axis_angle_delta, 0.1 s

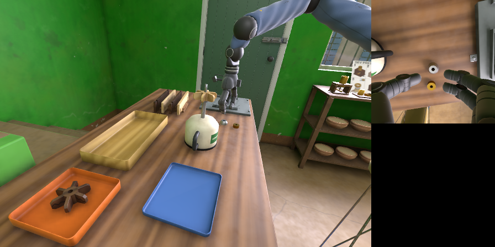R 692 -300 78, -1 0 -100, -13 -99 0, 46, tips 0 -37 163, 15 31 160, -15 32 160. Camera 586 527 394, 32 -84 -45, -93 -38 5

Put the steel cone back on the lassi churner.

position: 0.0 0.1 -2.6; rotation: 0.48 -0.81 -0.34 0.5; gripper: 4.2; thumb: 0.0 0.0 0.4; index: 0.0 -0.3 -0.1; middle: 0.0 -0.4 -0.1
